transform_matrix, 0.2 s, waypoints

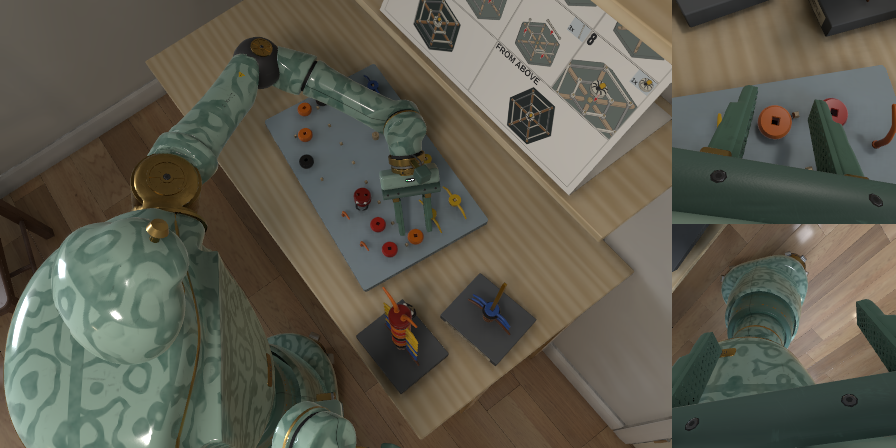R 282 -159 293, 0 0 -100, 0 -100 0, 110. L 459 251 76, 1 -71 -70, -100 -1 -1, 43. Base. Camera 380 -198 1187, -6 40 -92, 99 -10 -11
right matrix: 1.000 0.001 -0.001 0.282 0.001 -1.000 -0.002 -0.159 -0.001 0.002 -1.000 0.293; gripper: 0.110
left matrix: 0.000 -1.000 0.012 0.459 -0.702 -0.009 -0.712 0.251 0.712 -0.009 -0.702 0.076; gripper: 0.043
base: 0.000 0.000 0.000

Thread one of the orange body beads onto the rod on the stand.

right matrix: 1.000 0.000 0.000 0.281 0.000 -1.000 0.000 -0.159 0.000 0.000 -1.000 0.293
left matrix: 0.002 -1.000 0.013 0.460 -0.702 -0.010 -0.712 0.252 0.712 -0.007 -0.702 0.059
base: 0.000 0.000 -0.001
